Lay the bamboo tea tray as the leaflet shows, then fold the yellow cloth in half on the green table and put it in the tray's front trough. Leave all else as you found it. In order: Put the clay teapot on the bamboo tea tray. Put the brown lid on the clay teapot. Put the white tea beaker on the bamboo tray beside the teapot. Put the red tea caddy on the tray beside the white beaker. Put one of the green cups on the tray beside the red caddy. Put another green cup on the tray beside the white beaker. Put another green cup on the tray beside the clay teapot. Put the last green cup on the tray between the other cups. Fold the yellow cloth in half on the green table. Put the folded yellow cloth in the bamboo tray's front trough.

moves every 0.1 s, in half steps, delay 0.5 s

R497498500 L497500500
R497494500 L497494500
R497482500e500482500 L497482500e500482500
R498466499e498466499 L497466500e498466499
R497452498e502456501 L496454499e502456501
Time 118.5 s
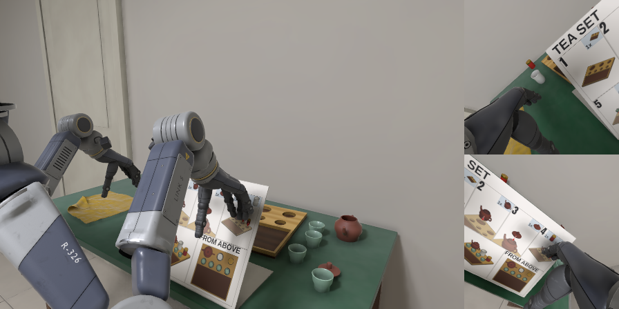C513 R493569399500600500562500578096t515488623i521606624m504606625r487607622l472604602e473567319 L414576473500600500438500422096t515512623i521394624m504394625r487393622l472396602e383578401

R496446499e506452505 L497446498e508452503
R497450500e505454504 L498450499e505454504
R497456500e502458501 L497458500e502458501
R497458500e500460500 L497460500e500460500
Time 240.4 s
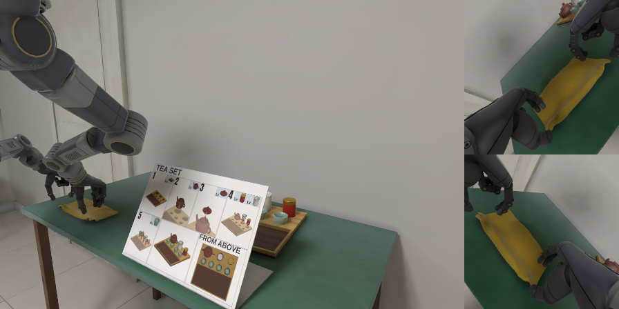C513 R375601496500600500530500595045t515517624i524576626m506577625r490540566l479539559e434526435 L335601524501600500422501438045t515483624i524424625m506424625r490460566l479461559e329550436

R498540497 L506538498501504502500
R499536498500502500500e482506503 L503536498
R499528498 L500528497500502500500
R499520498 L499520498
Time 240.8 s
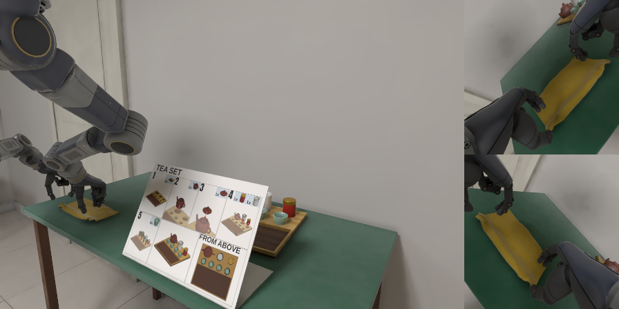C513 R375602496500600500530500595045t515517624i524576626m506577625r490540566l479539559e433527435 L335603524500600499421500438045t515483624i524424625m506424625r490460566l479461559e330550437

R500510497
hold
hold
Rt500504500i500495499m500496500 Lt500496500i500504500m500504500
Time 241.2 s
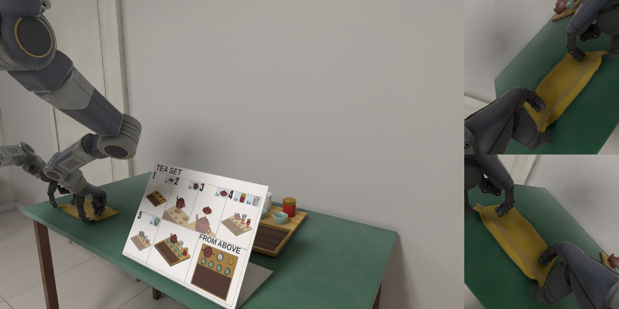C513 R375610496500600500533500594045t515517624i524576626m506577625r490540566l479539559e429529434 L336610524500600499420499440045t515483624i524424625m506424625r490460566l479461559e329550437

R502502499t500512500i500488500m500489500 L502502499t500488500i500512500m500511500
R504502502i500488500m500489500 L503502500t500488500m500512500
R502502503t500511500i500490500m500488500 L504504499t500489500i500512500m500510500
R500504500t500503500m500495500 L504504499t501495499i500504499m500502499r500500499
R500504500t500503500m500496500 L502502499t501489497i499507498m500505498r500500497l500500498
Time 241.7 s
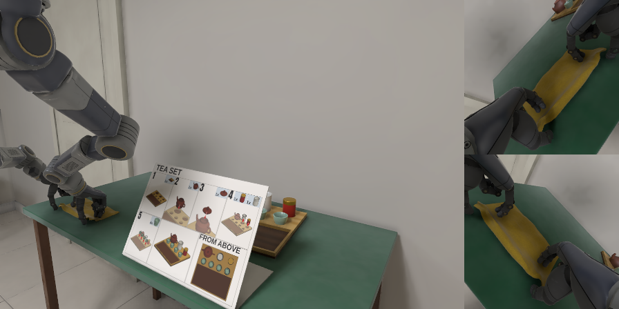C513 R375611496500600500533500594044t515517624i524576626m506576625r490540566l479539559e429529434 L336611524500600500420500440044t515483624i523424625m506424625r490460566l479461559e329550438

R500504500t500502499i499497499 L502502499t502484494i499509497m499508497
R500504500t501509497i499494498m500496498r500501498l500501498 L503502500r500500497l501500497
R501504502t501515495i499491497m500493497r500500497l501500497 L504500502t500492498r500500497
R503502500t501513496i499492498r500500497l501501497 L505500504t500496499r500500497l501500498
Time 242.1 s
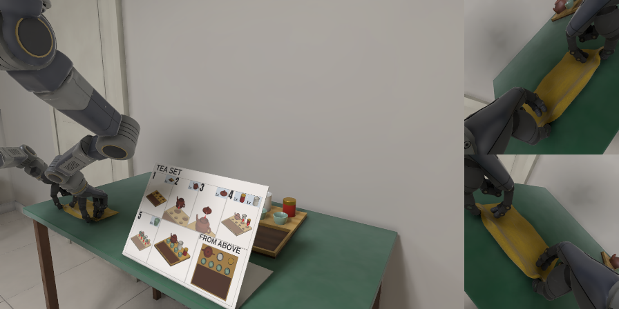C513 R375611498500600500533500594022t515529624i524566626m506566625r490540566l479539559e429529434 L337611525500600500420500440022t515471625i524433626m506436625r490460566l479461559e330550438

R503502500r500500497l501501497 L507500502i499504499m500503499r500500497l500500498
R502502503m499497500r500500497 L506500501t500496499i499503500r500500497l500500498
R504502505t500503499r500500497l500500498 L506502501t500498500m500502500l500500498
Rt500501500i500499500m500499500r500500497l500500498 L504502502t500499500i500501500r500499497l500499498
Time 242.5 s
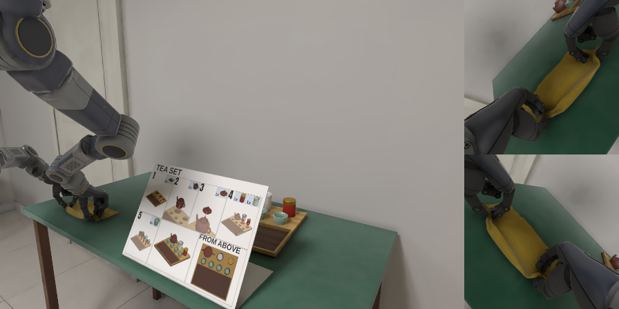C513 R376611499500600500533500594013t515533623i523561625m506561624r490540565l478539559e429529435 L338612525500600499420500440000t517457620i523441623m506443623r490460563l479460557e330549439

Rt499499501i500500501m500500501l500500498 Lt500501501m500501501l500499498
Rt499498501i500501501m500502501r500501498l500501498 Lt500502501i501498501m501500501
Rt499498501i501502501 Lt500503501m501499501r499498500l500499500
Ri501502501r499501501l500500501 Lr499499502l500500502
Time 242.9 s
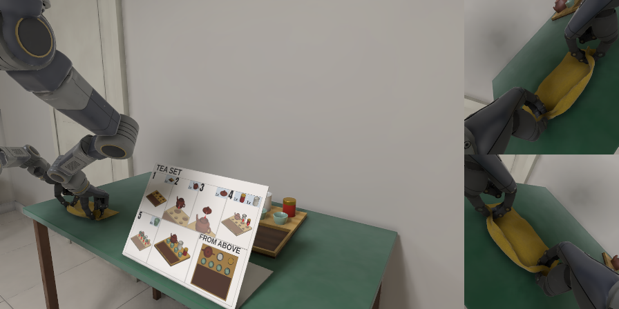C513 R376612499500600500533500594000t516542621i523555623m506557623r490540561l479540555e428529435 L339612526500600499420499440000t516458621i523443624m506443623r490460560l479460554e331549439

Rt500504499i500500501m500499500r499501501l500500501 L500500497t500496499i500500501m500501500
Rt500506498i500499500r500501500l500501500 Lt500494498i500501500m500502499r500499500l501500500
Rm500498500r500501498l500501498 Lt500494498r500499498l500499498
Rt500506498i500499500 Lt500494498i500502499
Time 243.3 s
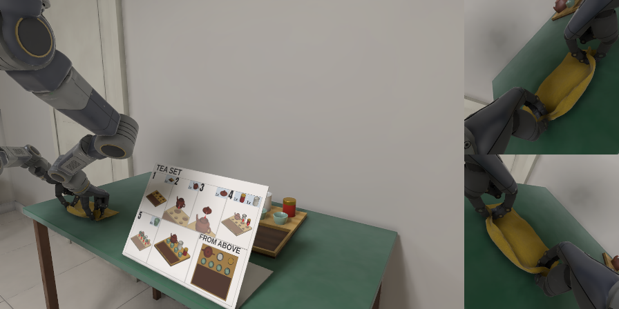C513 R376612500500600500533500595001t516539622i523554624m506555623r490541558l479541552e428528435 L339612526500600500420499440001t516460623i523444623m506444624r491459557l479459552e331549440

Rr500501498 L500500497i500501500r500500498
R503500498 L500498497
R503486498 L500484497
R502470499 L502468499r500499499
R499462498t500506498m500498499 L502460499i499502499
R500462497 L500464497
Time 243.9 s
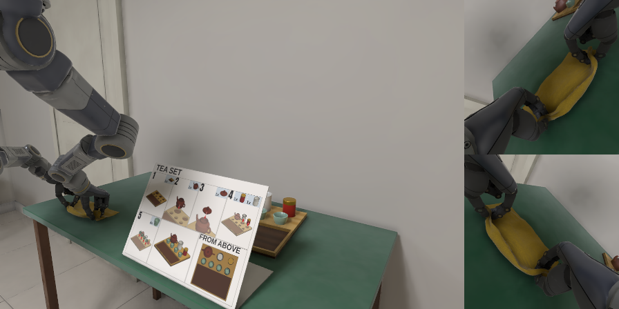C513 R376612500500600500533500595000t516539623i523553624m506555623r490542557l478542551e428528435 L339612527500600500420499440000t516460622i523445624m506444624r490457557l478458552e331549440

R500476497 L499478496
L500492497
hold
hold
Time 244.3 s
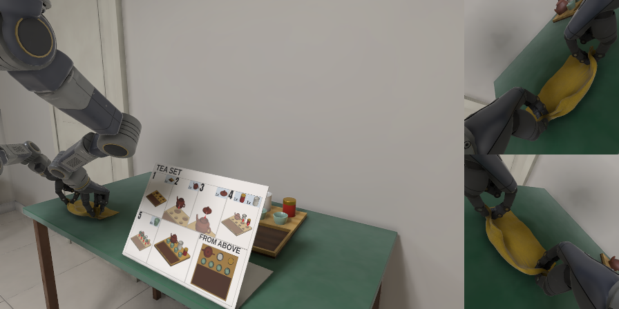C513 R376608500500600500533500594000t516540622i523554624m506555624r490543556l478542551e430528435 L339607527500600499420499440000t516459622i523444624m506444624r490457556l478458551e331549439

R504472502e509486508 L501472502
R506442505e519476513 L506442505
R509418508498500501500e525470514 L510418507498498501500
R513404511497498502500e529464513 L513404511497498502500
R529402516492494506500e543456508 L525402511492494506500
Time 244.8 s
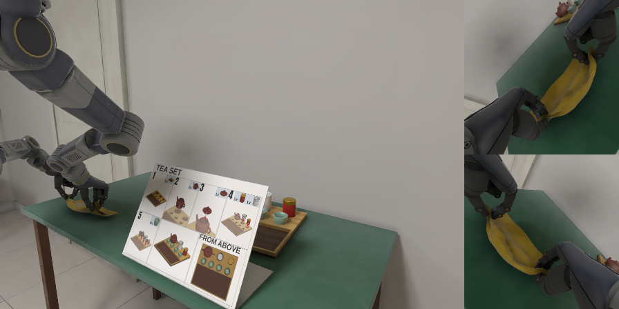C513 R376604500500600500533500594000t516540622i523554624m506555623r490543556l478542551e431527435 L339604526499600499420499440000t515459622i523444624m506444624r490457556l478458551e331549439

R546410518485490511500e554454500 L540410510484488509500
R568428522481486514500 L559428509479484513500
R588448525479484515500 L574446506478482514500
R599460527476484515500 L581460502477482512500
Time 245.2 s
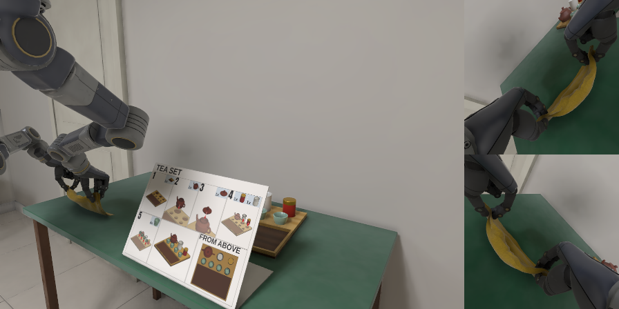C513 R378590502499600499533501595000t516540622i523554624m506555623r490543556l478542551e437520438 L341590528499600499420498440000t515459622i523444624m506444624r490457556l478458551e335547443

R602468524475484513500 L584468503475480511500
R599470524475486513500 L584472503475480511500e550446535
R598470525477486512500 L581472502475480511500
R594472523477486509500 L578470502479482508500
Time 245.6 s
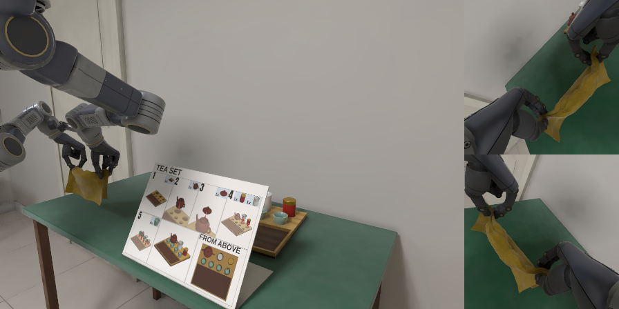C513 R389572506492599487524515596000t516540622i523554624m506555623r490543556l478542551e450511436 L351572530492599486427485433000t515459622i523444624m506444624r490457556l478458551e345540451

R587474520480488507500e487464529 L571472502482484506500
R568478515486492505500e486468525 L556480501486488505500
R544484510494496502500 L537486500492492503500
R521492502497498500500 L516492498497496500500
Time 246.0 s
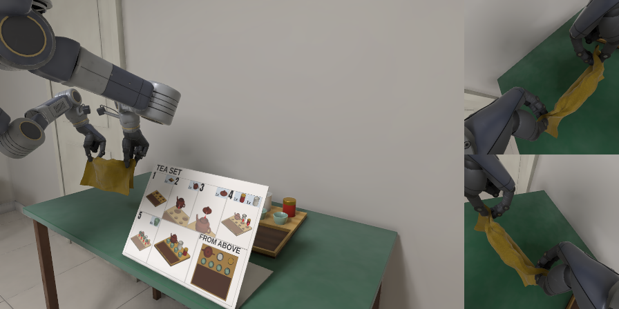C513 R409566511485594470512532594000t516540622i523554624m506554623r490543556l478542551e455507434 L367566530488594468438468428000t515459622i523444624m506444624r490457556l478458551e353532457

hold
Rt500505499
hold
Ri500497499
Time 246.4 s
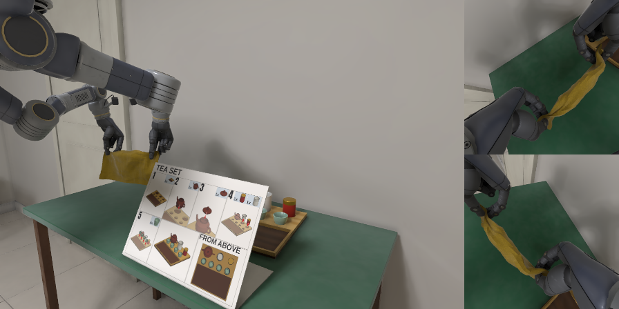C513 R429560516481587455502546589000t516540622i523554624m506554623r490543556l478542551e453499439 L384560531487587453450453427000t515459622i523444624m506444624r490457556l478458551e360519464

hold
Rt500506498i499496499m500497499
L496500498
hold
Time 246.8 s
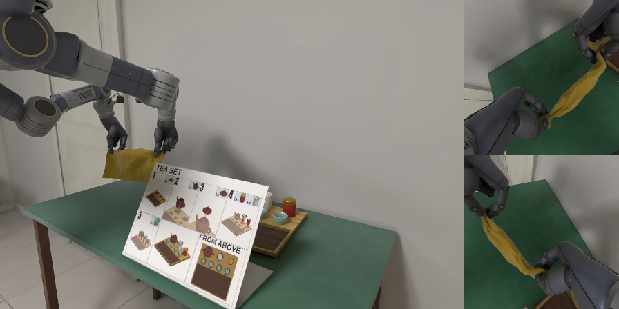C513 R431559516482587454501547588000t516540622i523554624m506554623r490543556l478542551e453499439 L385559531488587452450453427000t515459622i523444624m506444624r490457556l478458551e360519464

hold
hold
Le507490502
Le522476496
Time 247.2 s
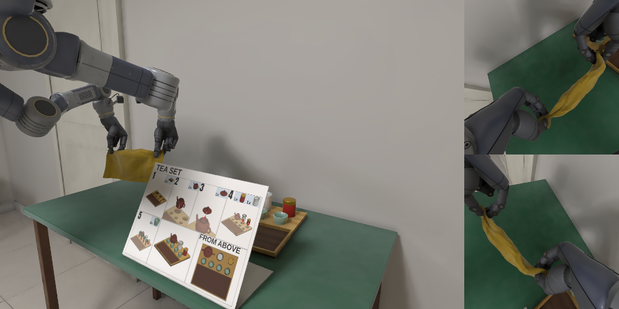C513 R431559516482587454501547588000t516541623i523554625m506555624r490543556l478542551e453499439 L385559531488587452450453427000t515459622i523444624m506444624r490457556l478458551e360519464

Le531464495
Le532460494
Le531456495
Le526456498
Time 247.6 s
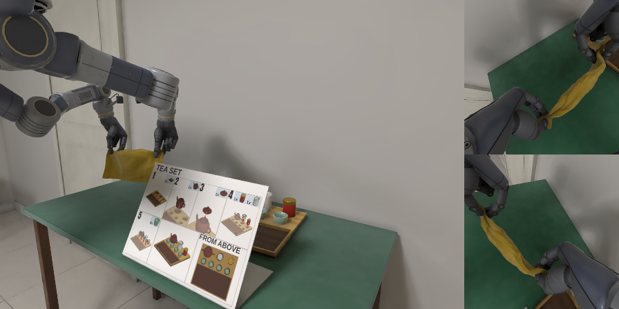C513 R431559516482587454501547588000t516541623i523554625m506554624r490543556l478542551e453499439 L385559531488587452450453427000t515459622i523444624m506444624r490457556l478458551e360519464

Le523454501
Le521450502
Le519446506
Le515446507
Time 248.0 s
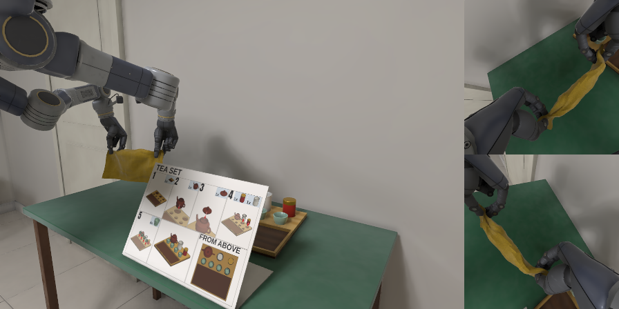C513 R431559516482587454501547588000t516541623i523554625m506554624r490543556l478542551e453499439 L385560531488587452450453427000t515459622i523444624m506444624r490457556l478458551e366513462

Le510448510
Le507446512
Le503444515
Le499446516
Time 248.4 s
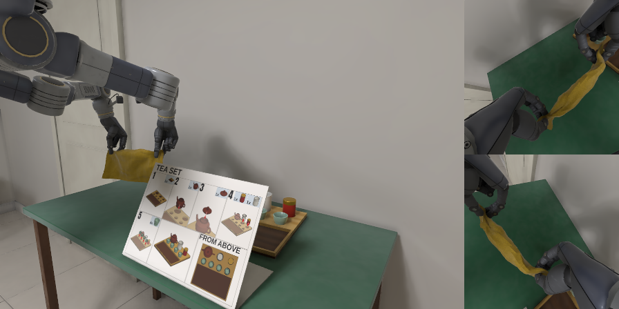C513 R431559516482587454501547588000t516541623i523554625m506554624r490543556l478542551e453499439 L385560531488587452450453427000t515459622i523444624m506444624r490457556l478458551e372503461

Le495454516
hold
hold
hold
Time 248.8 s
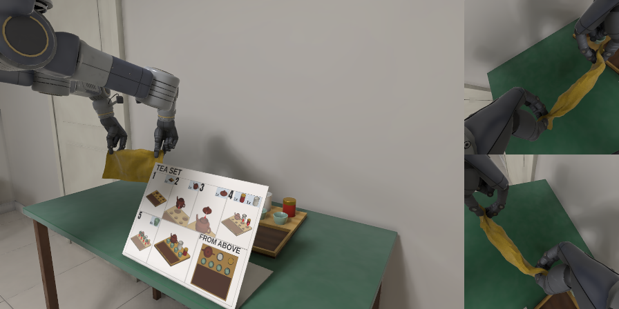C513 R431559516482587454501547588000t516541623i523554625m506554624r490543556l478542551e453499439 L385560531488587452450453427000t515459622i523444624m506444624r490457556l478458551e375491461

hold
hold
Re502482509
Re506466508
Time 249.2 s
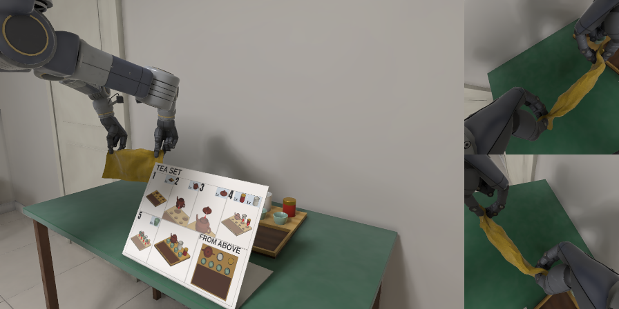C513 R431559516482587454501547588000t516541623i523554625m506554624r490543556l478542551e453499439 L385559531488587452450453427000t515459622i523444624m506444624r490457556l478458551e375481463

R499498498e503464510
Re500462510
Re499460508
Re495466511
Re493472510
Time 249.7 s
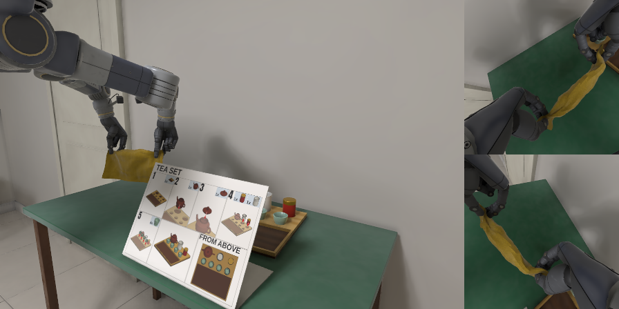C513 R431559516482587454501547588000t516541623i523554625m506554624r490543556l478542551e454497439 L385560531488587452450453427000t515459622i523444624m506444624r490457556l478458551e375481463

hold
R499496498
hold
hold
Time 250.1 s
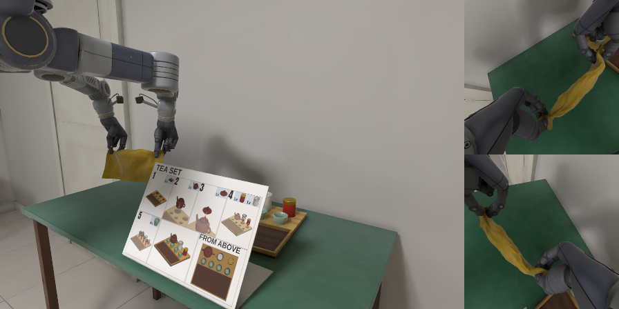C513 R431559516482587454501547588000t516541623i523554625m506554624r490543556l478542551e455488441 L385559531488587452450453427000t515459622i523444624m506444624r490457556l478458551e375481463

hold
B501495498
B504486495
R502500496 B507476491
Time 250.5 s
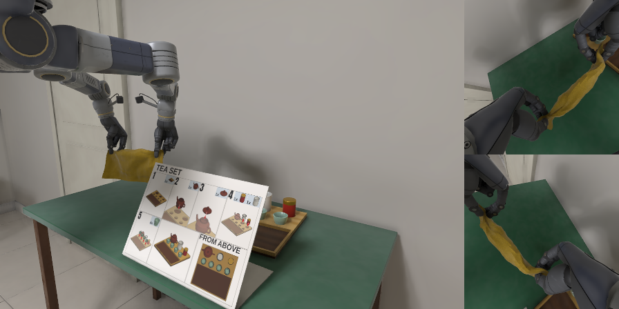C513 R431559516482587454501547588000t516541623i523554625m506554624r490543556l478542551e455484441 L385559531488587452450453427000t515459622i523444624m506444624r490457556l478458551e375481463

B510466487
B512457484
B514450481
B515444479
B516441478
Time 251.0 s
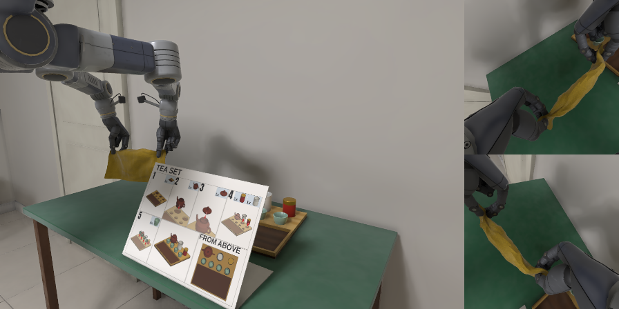C513 R435559515482587454502547588000t516541623i523554625m506554624r490543556l478542551e458484440 L389559530488587452449453428000t515459622i523444624m506444624r490457556l478458551e379481463

B516440478
L497498497 B516440478
B516442478
B515446479
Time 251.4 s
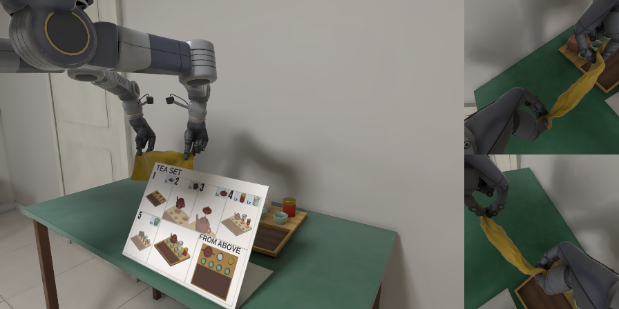C513 R464559507479587455507547588000t516541623i523554625m506554624r490543556l478542551e479484432 L419560525485587453446453430000t515459622i523444624m506444624r490457556l478458551e401481459

B513452482
B511459485
B509468488
B507478491
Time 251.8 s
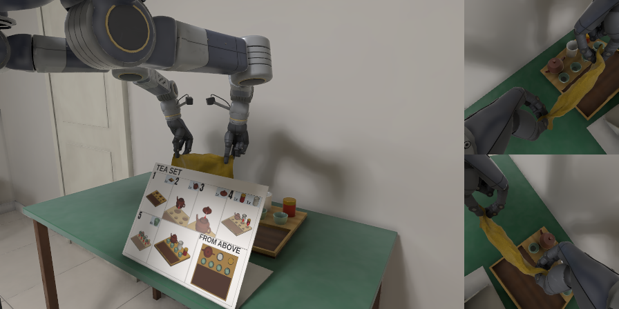C513 R499559494476587457513547587000t516541623i523554625m506554624r490543556l478542551e509484419 L456559515482587454441453434000t515459622i523444624m506444624r490457556l478458551e433481450

B504488495
hold
hold
hold
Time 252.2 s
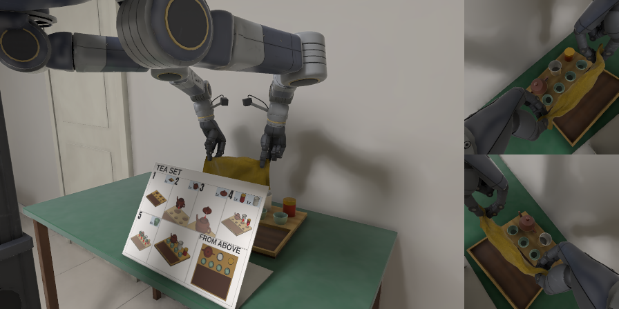C513 R526559483473587458518547586000t516541623i523554625m506554624r490543556l478542551e533484406 L484560506479587455438453438000t515459622i523444624m506444624r490457556l478458551e459481442

hold
hold
hold
hold
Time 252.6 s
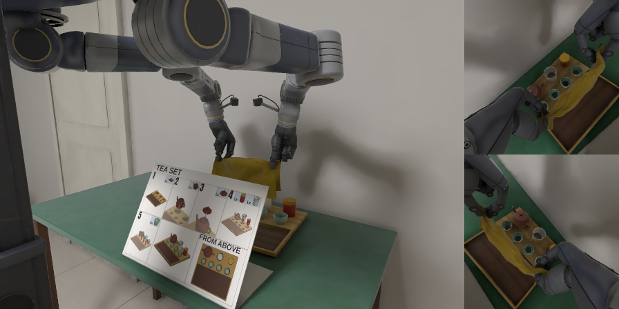C513 R532559481473587458519547586000t516541623i523554625m506554624r490543556l478542551e540484403 L490560504479587456437453438000t515459622i523444624m506444624r490457556l478458551e467481440

hold
hold
hold
hold
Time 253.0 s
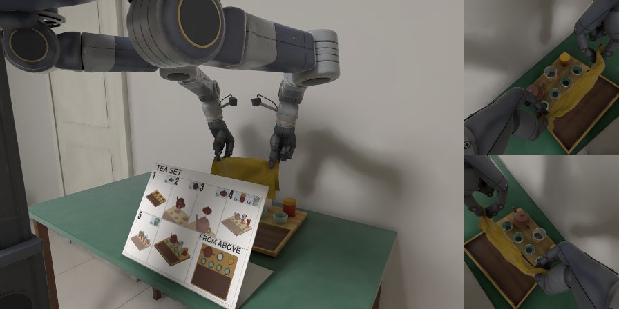C513 R532559480473587458519547586000t516541623i523554625m506554624r490543556l478542551e540484403 L490559504479587456437453438000t515459622i523444624m506444624r490457556l478458551e467481440

hold
R489512479 L489512479
R475526459 L475526459
R466538439 L466536439
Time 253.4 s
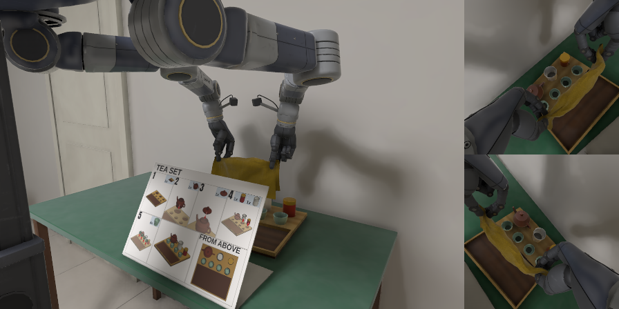C513 R531559481473587458519547586000t516541623i523554625m506554624r490543556l478542551e540484403 L489560504479587456437453438000t515459622i523444624m506444624r490457556l478458551e467481440

R461544427e529508453 L461544427e512510448
R460546425e525506455 L460548425e509510449
R460546431e518512462 L461546432e506514454
R465546444e513516471 L465546444e501520466
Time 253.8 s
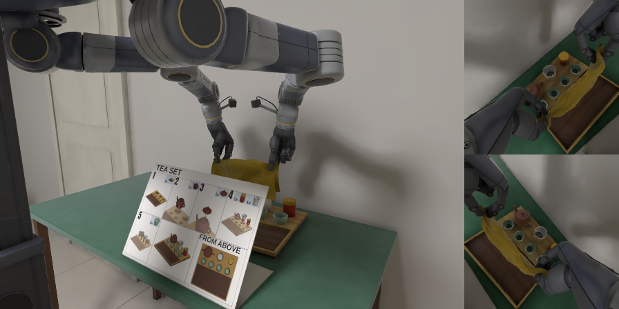C513 R530561478473587458519547586000t516541623i523554625m506554624r490543556l478542551e541485401 L488562501479587455437453438000t515459622i523444624m506444624r490457556l478458551e467482438

R472546456e508518480 L471546455e499520475
R483552471e500526492 L482552470e498526490
R491558486e493534502 L492558488
R505556510506500497500e489534506 L503556511504500496500
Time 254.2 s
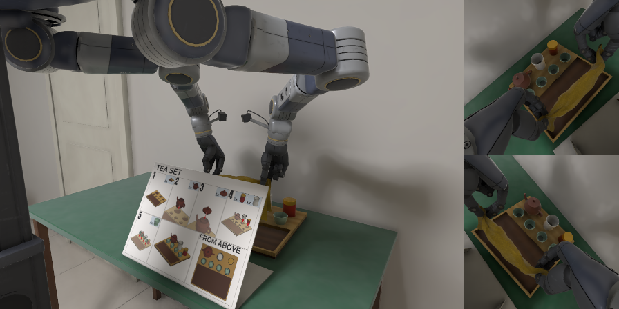C513 R522571462473587458519547586000t516541623i523554625m506554624r490543556l478542551e548486391 L480571486479587456437453438000t515459622i523444624m506444624r490457556l478458551e470484426

R514550529513502495500e485536513 L514550529508500491500
R520544537517502494500e486536506 L519546539514498488500
R522542539520502493500e486536506 L519542542516496485500
R522542539522504493500e485534508 L519542539518496484500
